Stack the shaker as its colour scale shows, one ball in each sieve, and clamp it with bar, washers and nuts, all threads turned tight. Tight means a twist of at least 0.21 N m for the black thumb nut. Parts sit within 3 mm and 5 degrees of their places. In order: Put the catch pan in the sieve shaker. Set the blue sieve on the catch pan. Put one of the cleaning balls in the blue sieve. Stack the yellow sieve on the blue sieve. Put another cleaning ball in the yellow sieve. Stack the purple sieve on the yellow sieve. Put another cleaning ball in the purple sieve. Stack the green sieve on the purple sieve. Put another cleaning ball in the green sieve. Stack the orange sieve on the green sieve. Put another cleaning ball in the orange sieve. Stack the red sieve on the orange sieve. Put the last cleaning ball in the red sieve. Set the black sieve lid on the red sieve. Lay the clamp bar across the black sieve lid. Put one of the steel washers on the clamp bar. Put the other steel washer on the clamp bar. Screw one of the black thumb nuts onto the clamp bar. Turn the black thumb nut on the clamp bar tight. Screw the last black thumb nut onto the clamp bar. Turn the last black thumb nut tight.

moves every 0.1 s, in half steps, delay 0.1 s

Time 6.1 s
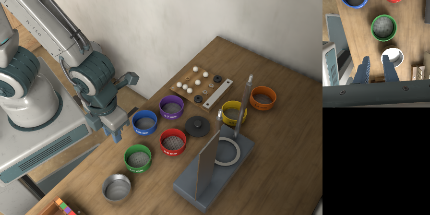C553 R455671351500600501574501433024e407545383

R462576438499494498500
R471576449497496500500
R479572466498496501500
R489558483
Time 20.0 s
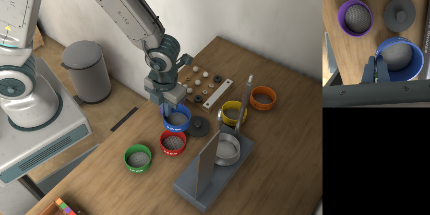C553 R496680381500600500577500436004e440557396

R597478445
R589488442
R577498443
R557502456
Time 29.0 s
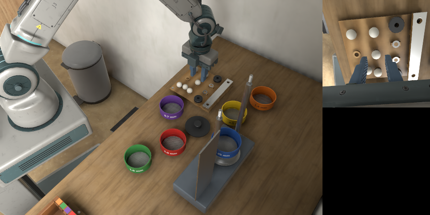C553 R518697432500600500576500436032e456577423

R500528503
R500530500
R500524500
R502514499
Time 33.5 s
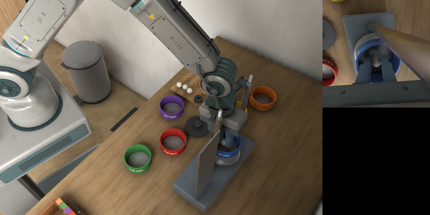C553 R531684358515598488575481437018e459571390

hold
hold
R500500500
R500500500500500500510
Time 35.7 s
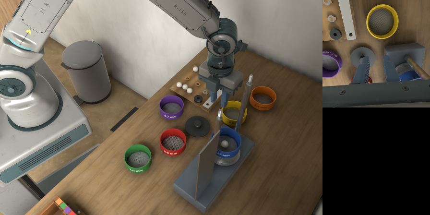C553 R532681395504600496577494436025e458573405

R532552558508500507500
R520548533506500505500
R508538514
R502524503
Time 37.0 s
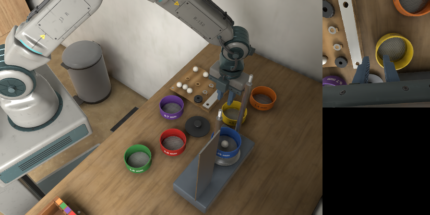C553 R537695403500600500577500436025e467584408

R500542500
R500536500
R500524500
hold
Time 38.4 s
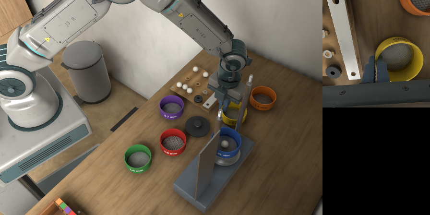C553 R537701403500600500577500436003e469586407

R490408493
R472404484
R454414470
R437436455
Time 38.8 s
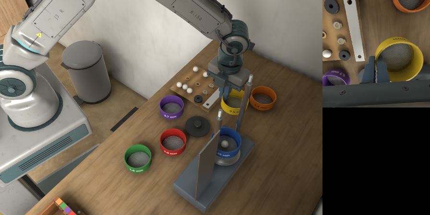C553 R533683401500600500577500436003e459573405

R426456441
R427466428498500501500
R435466419
R456470413e467472470
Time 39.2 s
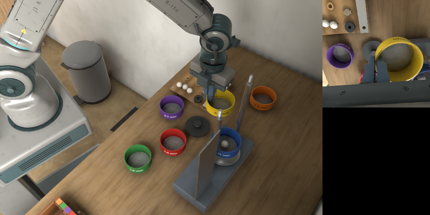C553 R519673387500600500577500436003e447562398

R479476410
R515486421
R540496434
R543502454
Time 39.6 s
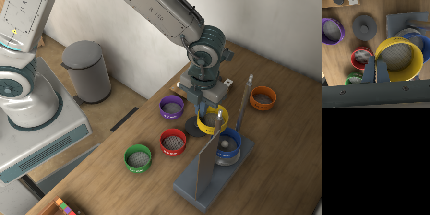C553 R517669370500600500577500436003e449563392

R532502470
R518500484
R511500491
hold
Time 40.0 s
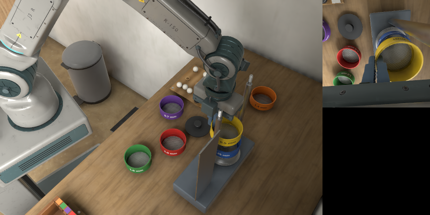C553 R523669364500600500577500436003e452565390

hold
hold
hold
R502512499
R502524499
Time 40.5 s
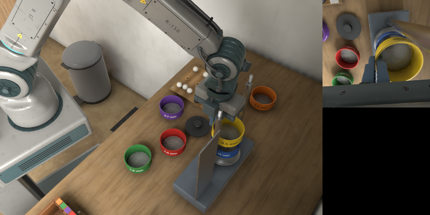C553 R523670364500600500577500436003e453566390

R500528500
R500524500
R498518501
R500514500
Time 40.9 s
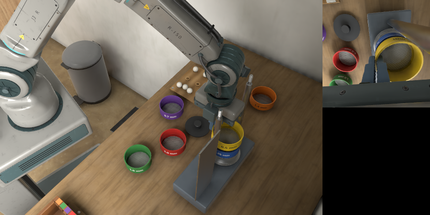C553 R523675364500600500577500436003e455568389

R500508500
hold
hold
R500500500500500500515
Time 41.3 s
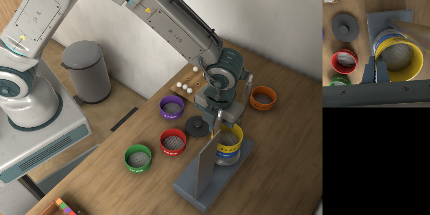C553 R523676364500600500577500436003e455568389

hold
hold
hold
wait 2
R500482500
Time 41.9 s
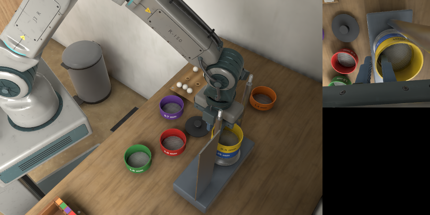C553 R523676364500600500577500436018e455568389

R498462501
R490446507
R481444517500500500514
R461462538
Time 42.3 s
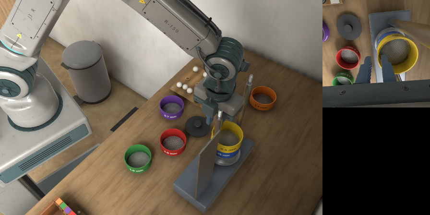C553 R522667365500600500577500436025e450563390

R446484557
R453504579
R472516595
R497528601
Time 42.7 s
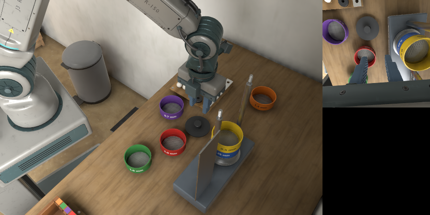C553 R513666381500600500577500436032e441558396

R514532600
R524536600
R526536599e526528550
R524534600
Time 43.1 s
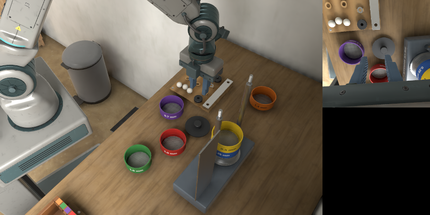C553 R516674402500600500577500436032e446562405

R524534600
R523534599
R525536597
R523536599
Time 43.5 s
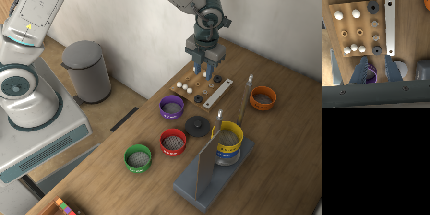C553 R521681423500600500577500436032e451570416

R523538596
R519546577
R514554555
R508546530
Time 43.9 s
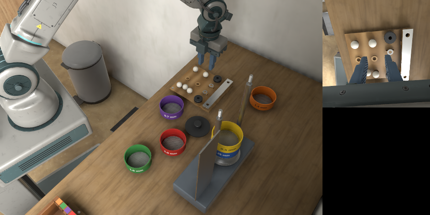C553 R525690439500600499577500436032e457579425

R503534513
R500520503
R500512500
R502506499
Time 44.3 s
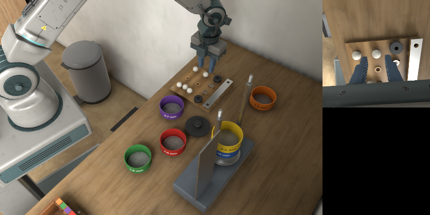C553 R525696441500600500577500436032e458582426

hold
hold
hold
R500510500
R500522500
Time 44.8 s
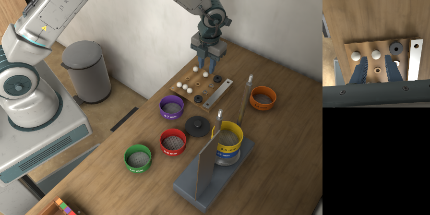C553 R526697441500600500577500436032e459583426

R500530500
R500528500
R500522500
R500516500
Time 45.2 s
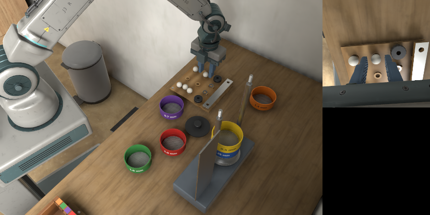C553 R526702441500600500577500436032e461586427

hold
R498502501
R498500501500500500483
hold
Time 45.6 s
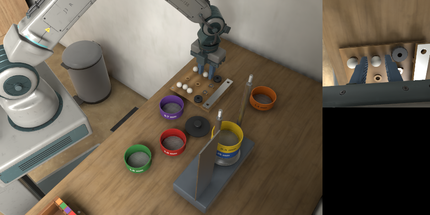C553 R526703441500600500577500436021e461586427

hold
hold
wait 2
R500478500
R499456496
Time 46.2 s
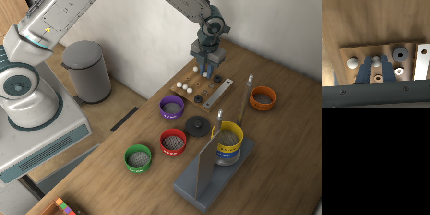C553 R526702441500600500577500436018e461585427

R494432476499500498500
R492426453498500497500e463446481
R487432424496500495500
R481446406495500494500
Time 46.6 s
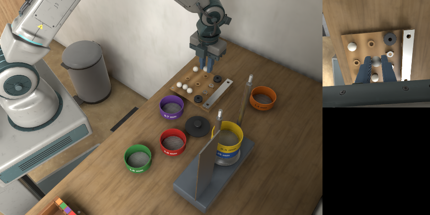C553 R524688432503600498577497436018e454575422

R479456395494500495500
R479458395494500495500
R479458395494500495500
R479458395495500494500
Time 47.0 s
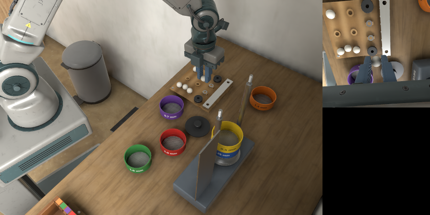C553 R520679410507600494576491436018e447565413

R479458395495500494500
R479458395494500495500
R482458395494500495500
R487460394494500495500
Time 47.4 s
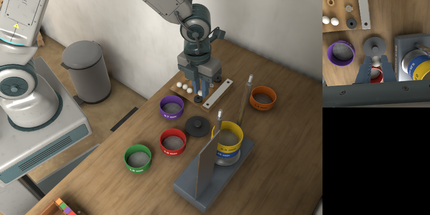C553 R516670388511599491576485437018e440558403

R505468395495500494500
R525478398496500495500
R548492412
R560502431497500500500
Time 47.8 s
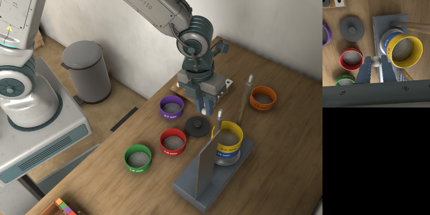C553 R520665367514598488575482437018e442558395

R550506454
R534504472499500498500
R519502483
R511502491
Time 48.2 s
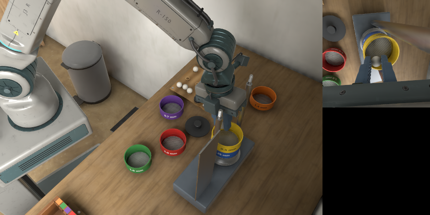C553 R528666359515598487575481437018e449563392

R506502498
hold
hold
R503518498
R506536495
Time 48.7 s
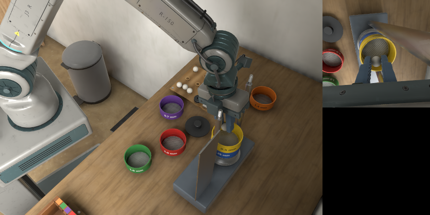C553 R529666359515598487575480437018e450564392

R508546494
R505544494
R505534496
R503522498
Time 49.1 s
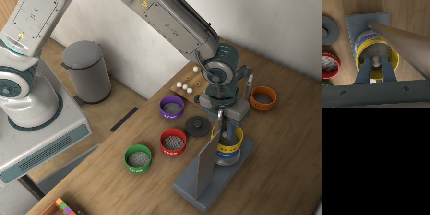C553 R530675358515598487575481437018e455568390

R502510499
hold
R500500500
hold
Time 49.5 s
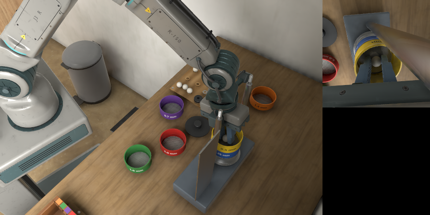C553 R531677358515598487575480437018e456568390

R500500500500500500510
R500500500500500500507
hold
hold
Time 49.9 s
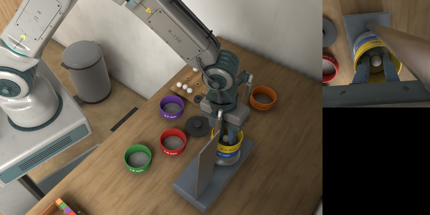C553 R531677358515598487575480437025e456568390

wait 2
R497480502
R492458506e477480513
R483440513
R471440525
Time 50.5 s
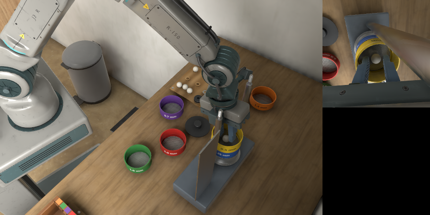C553 R530672358515598487575480437025e451565392

R452460542
R434486561501500502500
R427510576504500505500
R429524582506500508500
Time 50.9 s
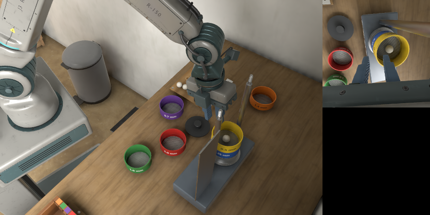C553 R519665369515598488575481437025e440557397

R433536587507500510500
R436540590507500510500
R437540589507500510500
R437540589506500508500
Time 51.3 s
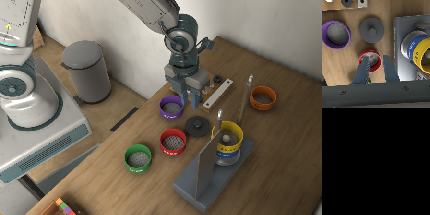C553 R504673387508599493576489436025e435555401

R436542587506500508500
R439544585509500508500
R448552573509500508500
R460558556506500508500
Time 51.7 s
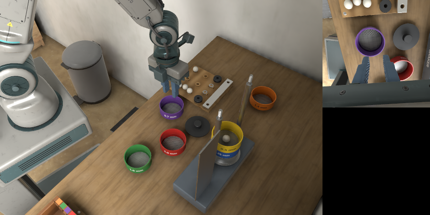C553 R491682405503600498577496436025e435556406

R476552534
R489538516
R498524504
R500514500
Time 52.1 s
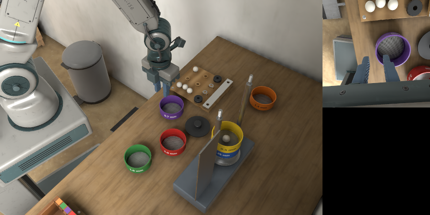C553 R487692411500600499577500436025e440559409

hold
hold
hold
R500516500
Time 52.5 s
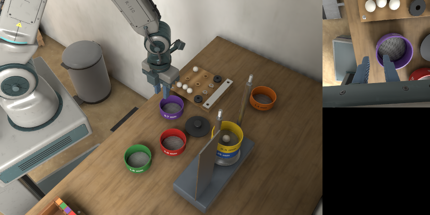C553 R487693411500600500577500436025e440559409

R499532498e523518507
R500544497e532524508
R500542500e534524504
R500534500e528520501
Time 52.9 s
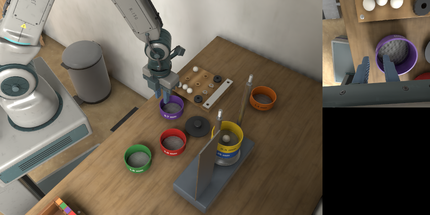C553 R487701411500600499577500436025e446564411

R500522500502500499500e518514501
R500512500
hold
hold
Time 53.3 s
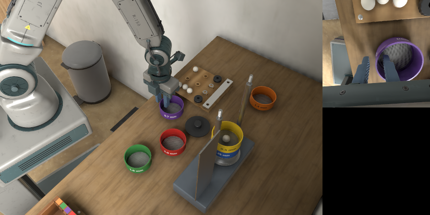C553 R487704410501600500577500436025e449566411

R500498500500500500475
hold
hold
hold
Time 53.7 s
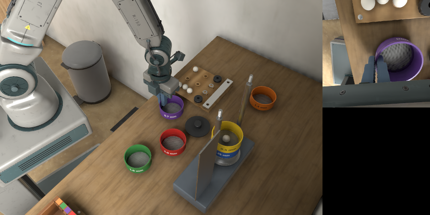C553 R487704410500600500577500436004e449566411

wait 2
R500478500
R500454497
R505426486
R514408472
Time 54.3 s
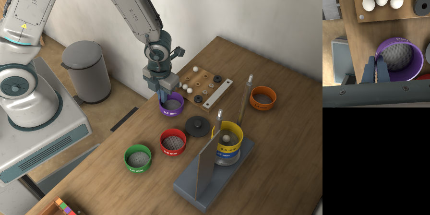C553 R487695409501600500577500436004e442561409

R526406452
R534414433
R541422423
R545426420
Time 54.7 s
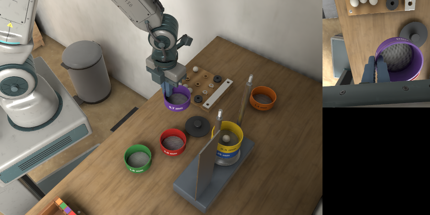C553 R494676397500600501577500436004e433554401

R549432419498500501500
R556442419
R568456417
R573470418
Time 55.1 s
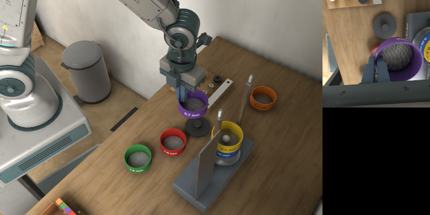C553 R506664380500600500577500436004e436555396

R575482424
R570492433
R553500451
R537502469
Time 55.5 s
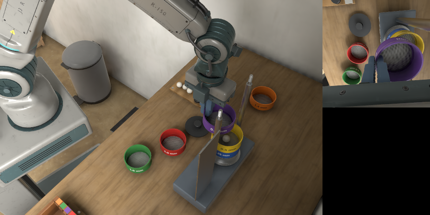C553 R520662366499600500577501436004e447561391

R522500483
R513500490
hold
hold
